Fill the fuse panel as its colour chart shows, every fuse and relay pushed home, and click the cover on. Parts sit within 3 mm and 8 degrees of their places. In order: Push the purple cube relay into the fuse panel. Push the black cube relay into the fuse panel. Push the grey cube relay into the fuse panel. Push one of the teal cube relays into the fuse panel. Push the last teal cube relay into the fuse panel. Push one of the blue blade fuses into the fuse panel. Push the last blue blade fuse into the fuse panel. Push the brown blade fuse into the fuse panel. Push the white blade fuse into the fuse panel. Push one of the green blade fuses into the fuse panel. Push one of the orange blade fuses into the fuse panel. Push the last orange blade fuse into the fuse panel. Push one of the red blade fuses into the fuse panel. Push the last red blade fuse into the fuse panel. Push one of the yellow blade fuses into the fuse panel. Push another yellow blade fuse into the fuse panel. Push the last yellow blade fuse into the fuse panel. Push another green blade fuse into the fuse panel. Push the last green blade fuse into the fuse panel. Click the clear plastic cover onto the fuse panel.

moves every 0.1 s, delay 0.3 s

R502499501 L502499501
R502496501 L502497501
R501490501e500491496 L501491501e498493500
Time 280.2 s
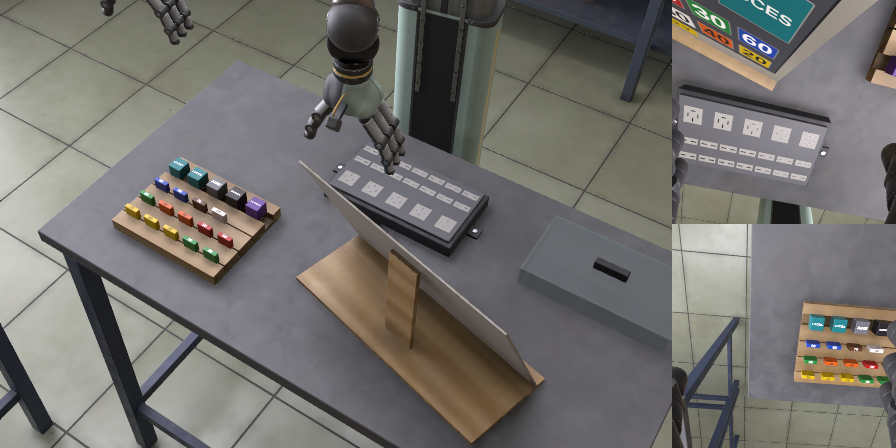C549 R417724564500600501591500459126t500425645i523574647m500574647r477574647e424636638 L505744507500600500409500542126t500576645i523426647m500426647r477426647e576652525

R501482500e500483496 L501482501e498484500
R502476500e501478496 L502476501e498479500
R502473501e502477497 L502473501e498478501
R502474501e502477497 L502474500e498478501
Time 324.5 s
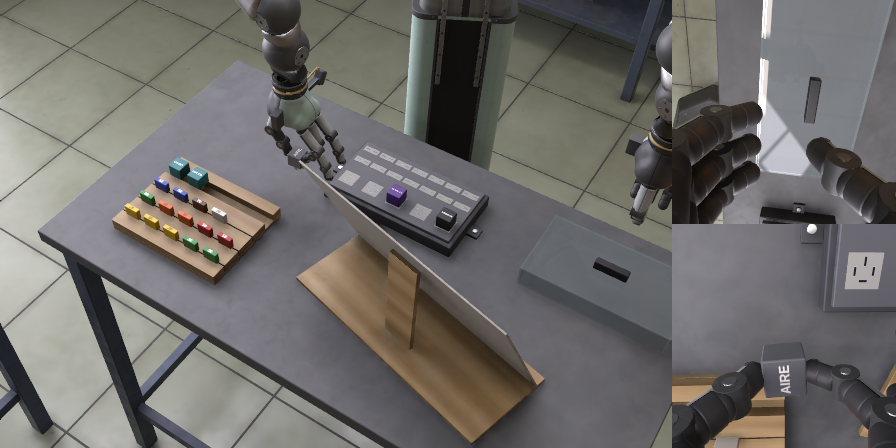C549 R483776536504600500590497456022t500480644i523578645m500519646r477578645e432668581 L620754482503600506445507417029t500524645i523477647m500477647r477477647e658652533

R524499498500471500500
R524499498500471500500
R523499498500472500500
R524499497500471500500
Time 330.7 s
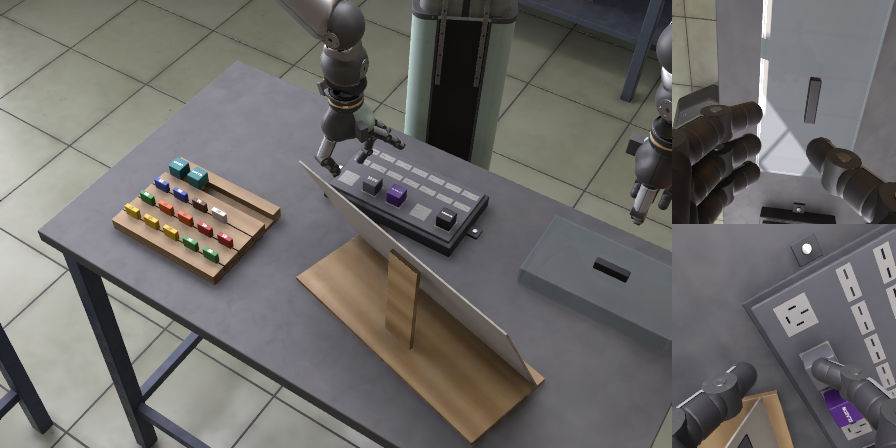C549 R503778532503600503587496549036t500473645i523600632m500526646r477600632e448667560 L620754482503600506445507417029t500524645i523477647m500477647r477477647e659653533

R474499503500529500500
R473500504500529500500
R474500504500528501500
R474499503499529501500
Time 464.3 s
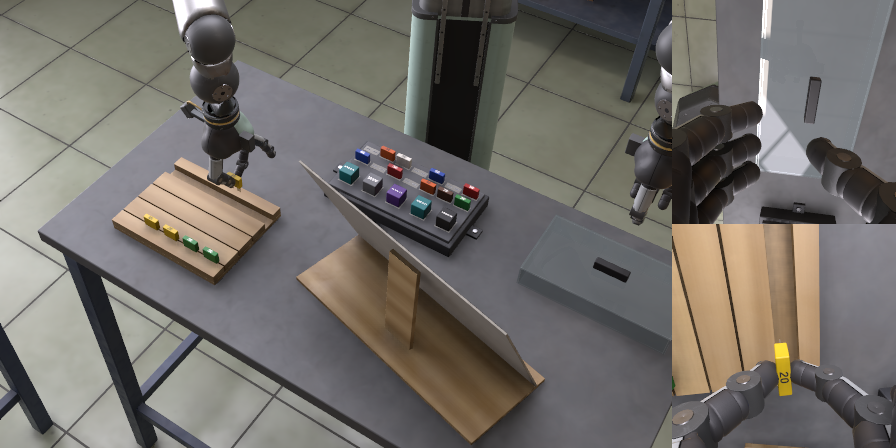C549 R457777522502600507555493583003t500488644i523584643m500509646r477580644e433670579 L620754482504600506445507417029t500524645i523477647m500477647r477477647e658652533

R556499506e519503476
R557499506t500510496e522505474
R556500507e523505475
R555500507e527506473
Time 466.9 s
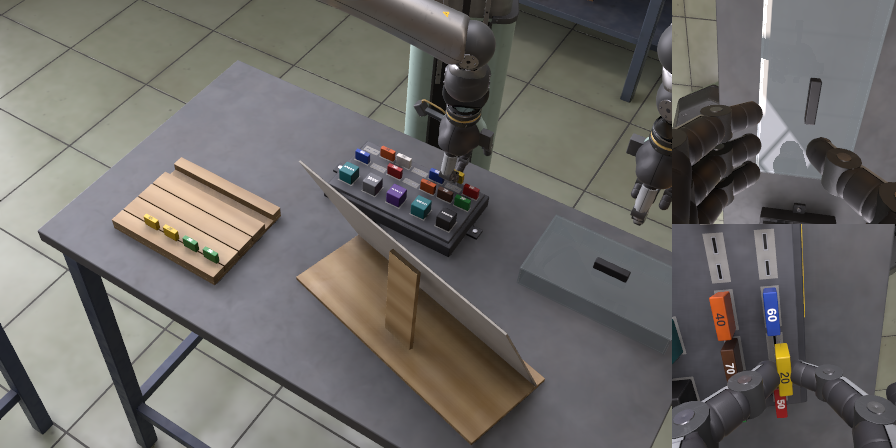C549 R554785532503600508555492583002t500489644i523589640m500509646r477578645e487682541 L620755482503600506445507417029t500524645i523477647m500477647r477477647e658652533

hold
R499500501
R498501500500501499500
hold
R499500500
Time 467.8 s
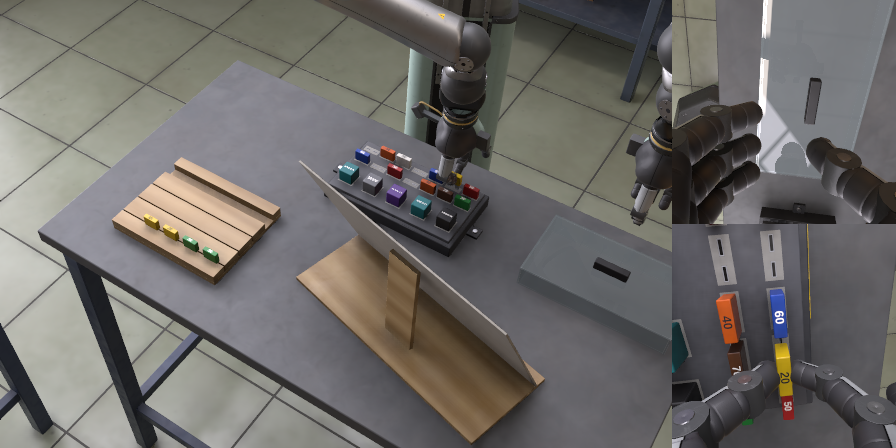C549 R553785531504600508555492583002t500489644i523589640m500509646r477578645e486682541 L620755482503600506445507417029t500524645i523477647m500477647r477477647e658652533

R499504501
R499504501
R498504502
hold
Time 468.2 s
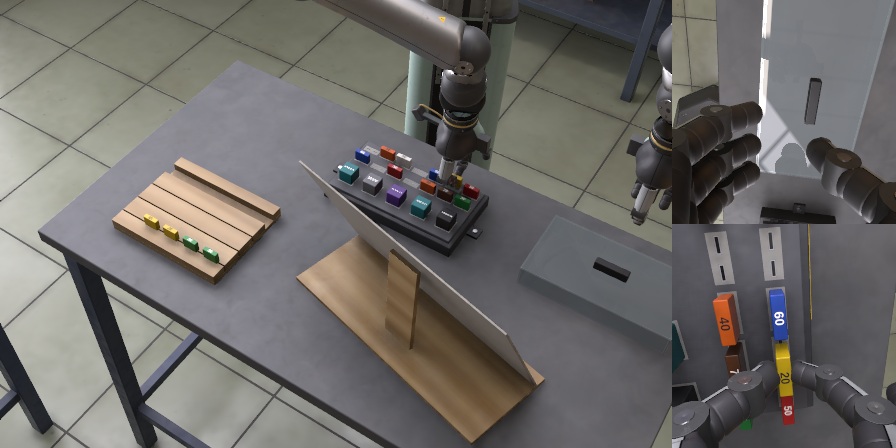C549 R554787531504600508555492583002t500490644i523589640m500509646r477578645e486683541 L620755482503600506445507417029t500524645i523477647m500477647r477477647e658652533

hold
R499504501
R499506501
R498508502
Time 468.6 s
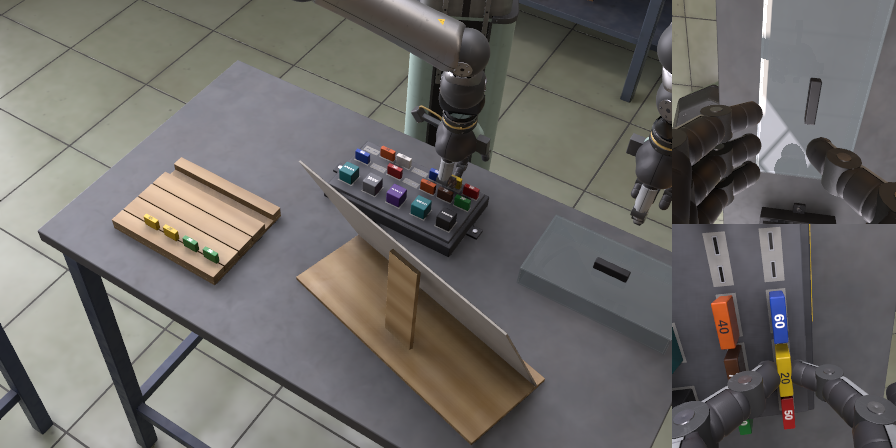C549 R553788531504600508555492583002t500490644i523589640m500509646r477578645e486683541 L620755482503600506445507417029t500524645i523477647m500477647r477477647e658652533

R498509501
R498510501
R499508501
hold
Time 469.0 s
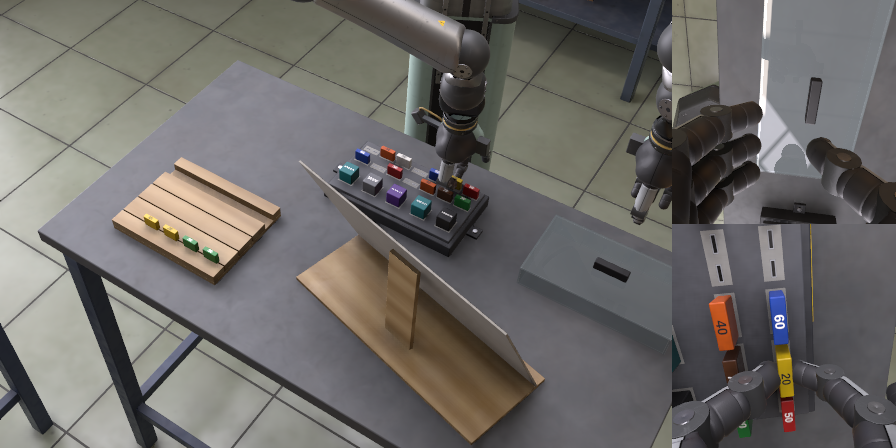C549 R554789531504600507555492583002t500490643i523589640m500510646r477578645e487684541 L620754482503600506445507417029t500524645i523477647m500477647r477477647e658652533

Rt500519490m500469482
R499504501t500507497m500488495
R499501502t500499500m500499500
R499500502m500500501
R499499502t500499500m500500499
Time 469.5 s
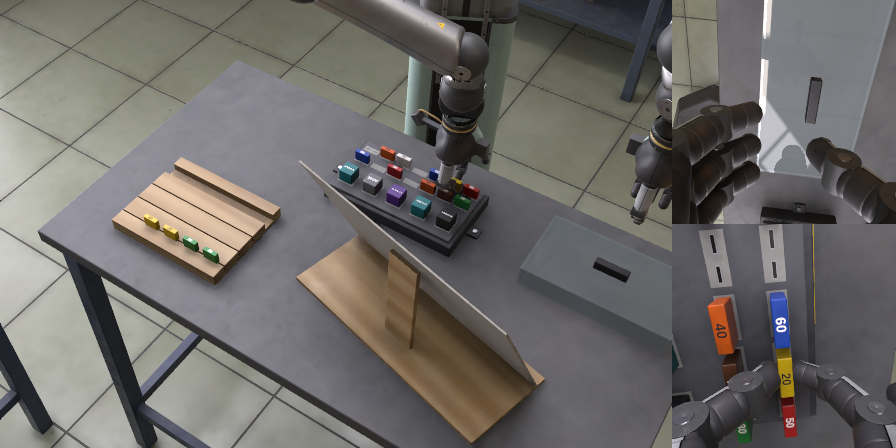C549 R554790531504600507555492583002t500490643i523589640m500510645r477578645e487685541 L620754482503600506445507417029t500524645i523477647m500477647r477477647e658652533

R499497502t500499500m500500499
R499496502t500497500m500501499
R499490501
R498484501m500501500
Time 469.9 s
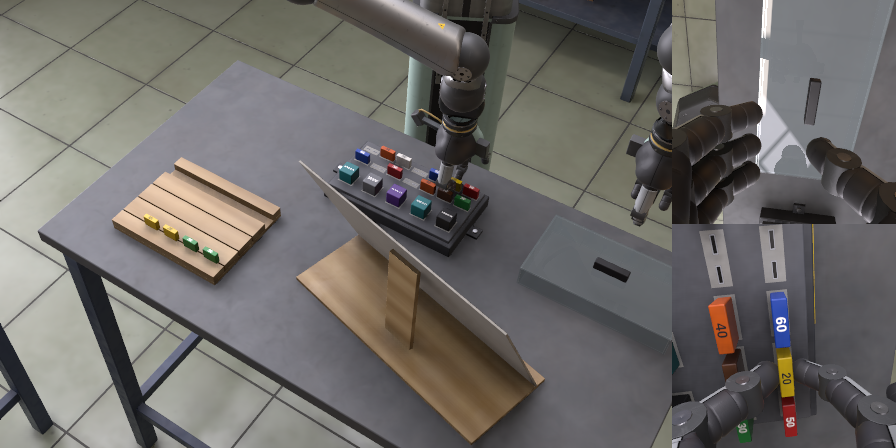C549 R553790531504600508555492583006t500489643i523589640m500512647r477578645e487684541 L620755482503600506445507417029t500524645i523477647m500477647r477477647e658652533

R492481501e494485499
R484482501t500498500i500507495m500502500r500512494
R473485501t500498501i500510492m500502501r500514492
R463490501t500497501r500514492
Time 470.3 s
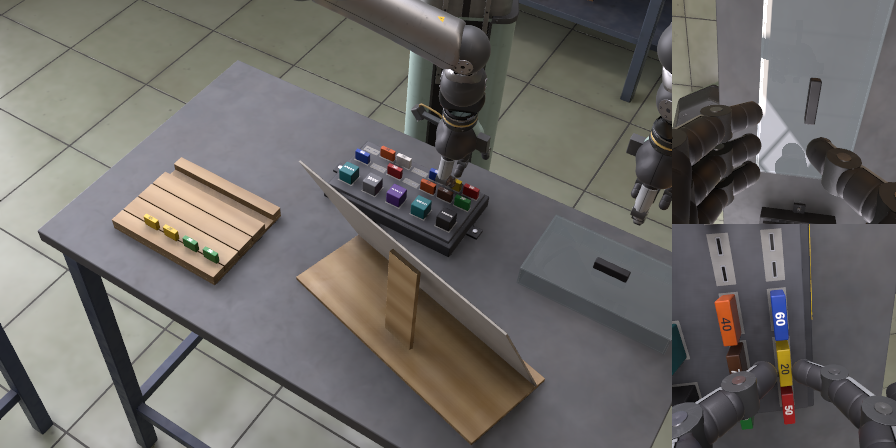C549 R553787531504600508555492583009t500486644i523589640m500513646r477578645e486682541 L620755482503600506445507417029t500524645i523477647m500477647r477477647e658652533

R454495500i500507494r500511492
R449499500i500507494m500501500r500511492
R447499498r500509493
R448499497i500506495
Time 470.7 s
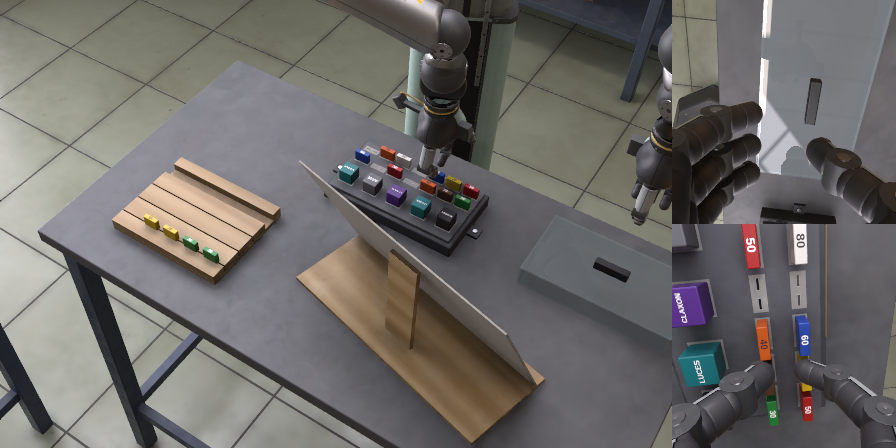C549 R542779531504600507556492583013t500484644i523595636m500515646r477590639e475676544 L620755482503600506445507417029t500524645i523477647m500477647r477477647e658652533

R449499497i500503498r500503497e470492520
R449500497i500504496
R447500496
R448499496r500503497
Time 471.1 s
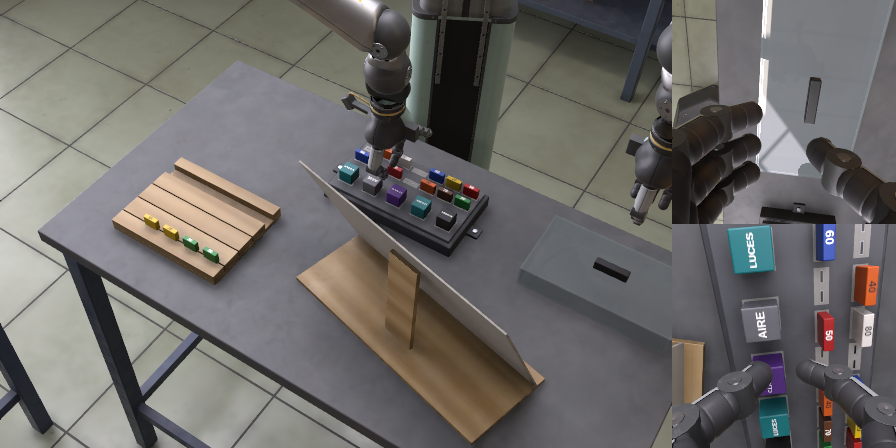C549 R520779530504600508555492583015t500483644i523599633m500516647r477602630e458674553 L620755482503600506445507417029t500524645i523477647m500477647r477477647e658652533

R448499495r500503498
R449499494
R449499494r500503497e486494515
R449499493
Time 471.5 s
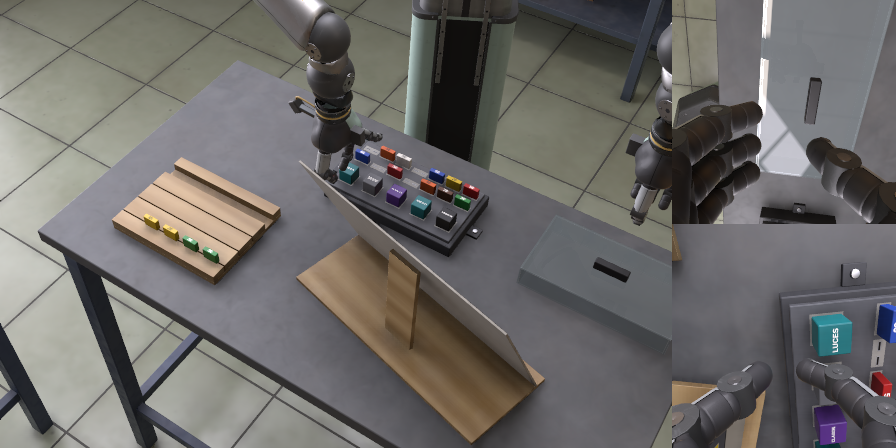C549 R497779527504600508555491583015t500483644i523602630m500516647r477600632e445671564 L620755482503600506445507417029t500524645i523477647m500477647r477477647e658651533

R448499492500500501500r500501499
R449499492
R449499491
R449499490
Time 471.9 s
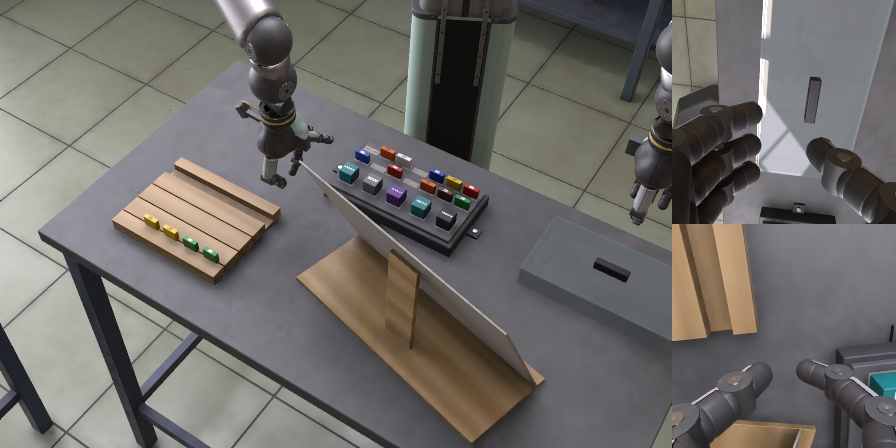C549 R474779524504600508555491583015t500483644i523602629m500516647r477602629e437669572 L620755482503600506445507417029t500524645i523477647m500477647r477477647e658652533

R450499490
R451499490e505499492
R451498489
R452498488
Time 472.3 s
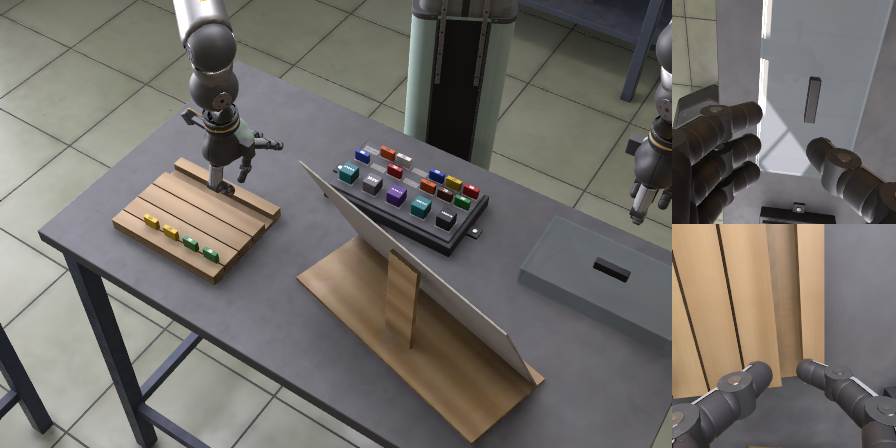C549 R452779520504600508555491583015t500483644i523602629m500516647r477603629e434669576 L620754482503600506445507417029t500524645i523477647m500477647r477477647e658652533

R456502489
R462506490499499501500
R472513493e519524480
R482517496
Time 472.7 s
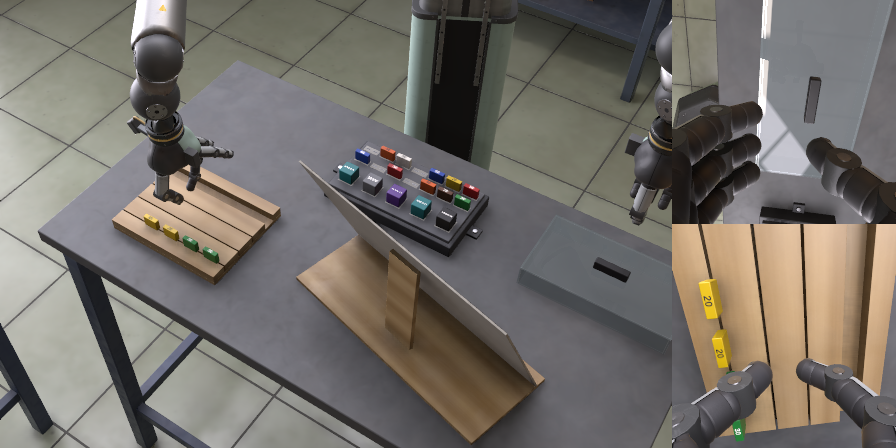C549 R430779514504600508555491583015t500483644i523602629m500516647r477603629e437669573 L620754482504600506445507417029t500524645i523477647m500477647r477477647e658652533

R492512499
R498502500
hold
hold
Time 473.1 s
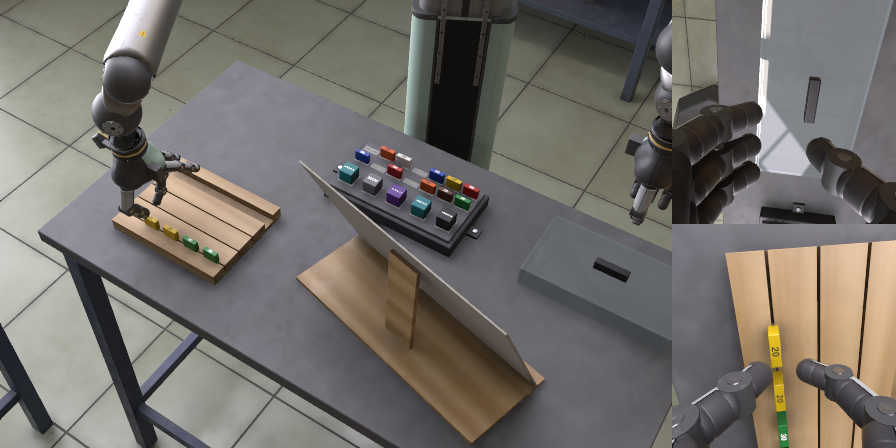C549 R416785511504600508555491583015t500483644i523602629m500516647r477603629e444678565 L620754482504600506445507417029t500524645i523477647m500477647r477477647e658652533

hold
hold
R502499502
R503499502
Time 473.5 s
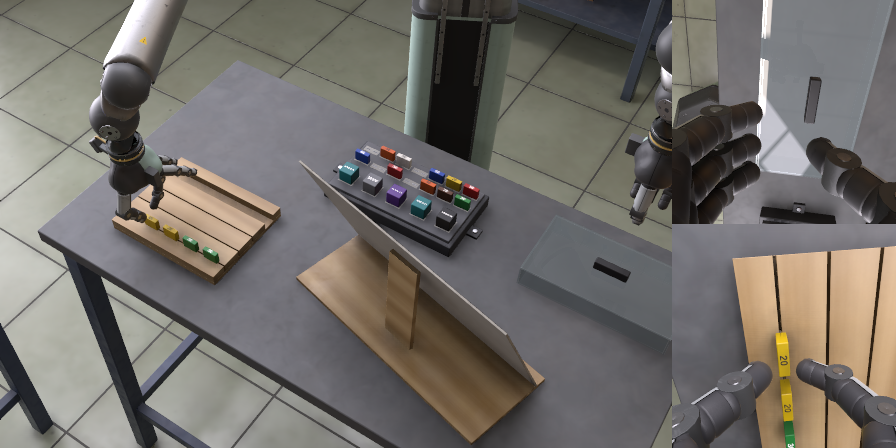C549 R416786510504600508555492583015t500483644i523602629m500516647r477603629e445679565 L620754482504600506445507417029t500524645i523477647m500477647r477477647e658652533

R503498503
hold
hold
hold
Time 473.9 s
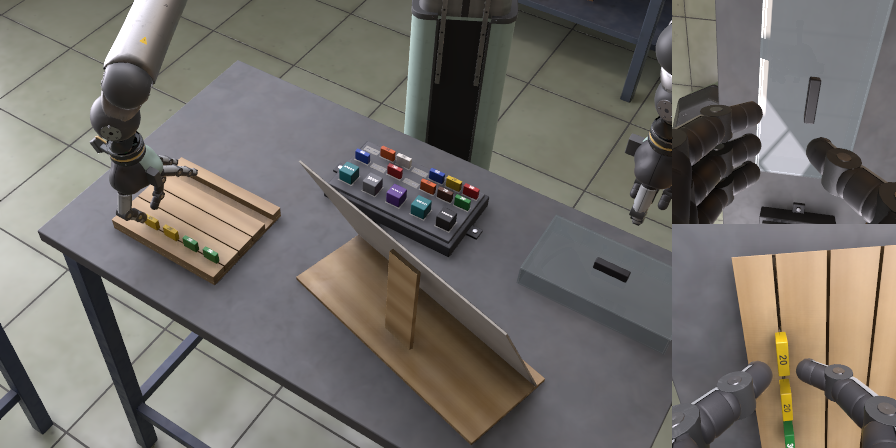C549 R416786510503600508555492583015t500483644i523602629m500516647r477603629e445678565 L620755482504600506445507417029t500524645i523477647m500477647r477477647e658652533

R502504501
R502509501
R501511502
R501510502t500500501m500498500
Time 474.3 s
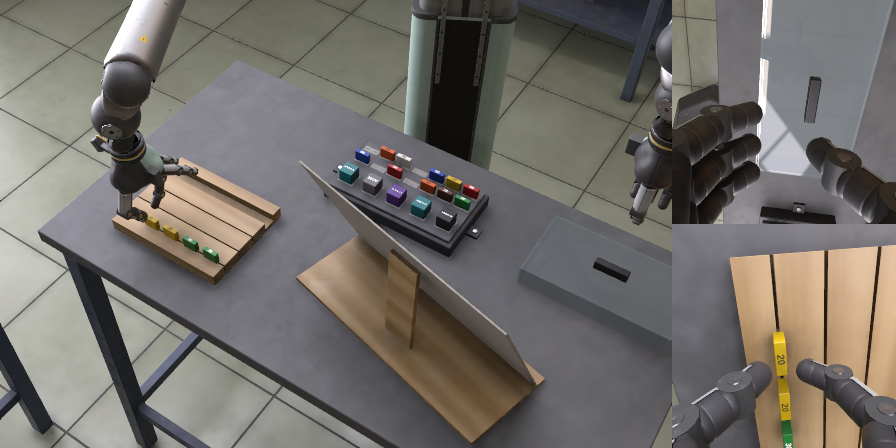C549 R416786510503600508555492583015t500483644i523602629m500516647r477603629e444678565 L620754482504600506445507417029t500524645i523477647m500477647r477477647e658652533

R502507501t500504501m500495500
R501503502
R501500502t500505500m500496500
Rt500507497i500499502m500490496r500498502
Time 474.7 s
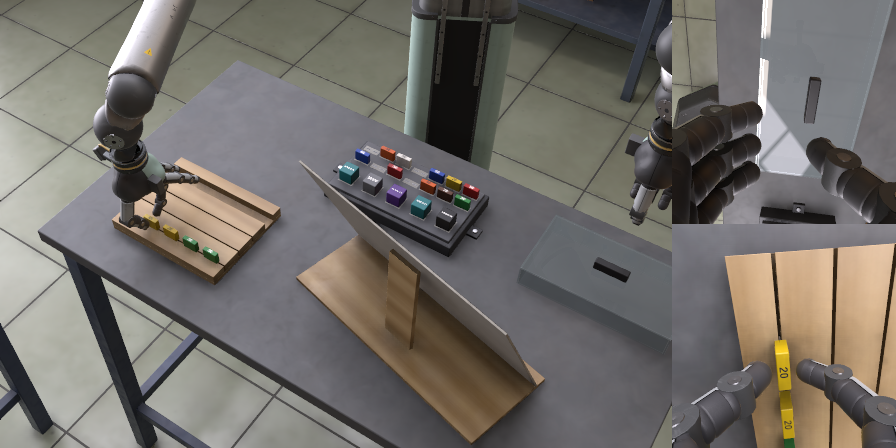C549 R416791510504600508555492583015t500483644i523602629m500516646r477603629e447682564 L620755482504600506445507417029t500524645i523477647m500477647r477477647e658652533

Rt500514494i500496504m500479490r500494505
Rt500515493i500494505m500477489
Ri500492506m500480490r500494505
R502497502t500513494i500492506m500481491r500494505
